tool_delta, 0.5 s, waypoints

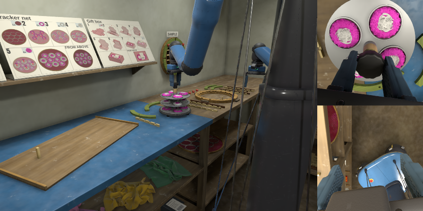R 596 301 1359, 0 100 0, 91 0 -43, 94. L 100 284 1367, 0 100 0, -85 0 -53, 41. Base. Camera 1233, 0 30 95, 100 1 0

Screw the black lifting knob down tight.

R500500500 L501500500500501626496 B500500500
